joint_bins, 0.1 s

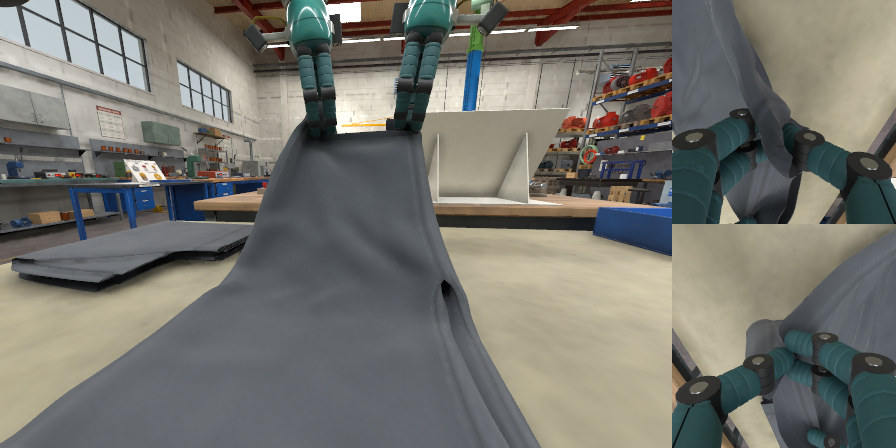R joints 120 50 -56 88 92 -102 -102, 562 -64 223, 17 11 -98, -96 22 -14, 0, tips 0 -2 141, 12 9 146, -12 8 145. L joints 120 50 -58 87 -87 100 75, 567 63 217, 17 -11 -98, 97 18 15, 0, tips 0 2 141, 12 -9 145, -12 -8 145. Torso joints 373. Base. Head 5 12. Camera 187 8 150, 97 9 -21, 9 -100 0

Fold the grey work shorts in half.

128 128 128 129 127 128 127 0 128 128 128 128 128 128 128 128 128 128 128 128 128 128 128 128 1 128 128 128 128 128 128 128 128 128 128 128 128 128 128 128
